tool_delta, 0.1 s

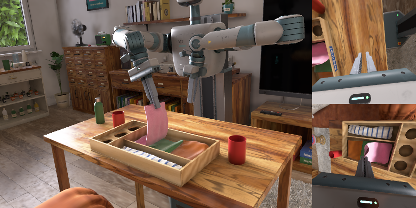R -18 285 952, 27 92 -28, -70 39 60, 2. L 145 328 1162, -13 99 11, 64 0 77, 16. Base. Camera 460, -2 28 96, 100 6 0

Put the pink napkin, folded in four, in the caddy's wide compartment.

R499493521502501498498 L500500500 B500500500
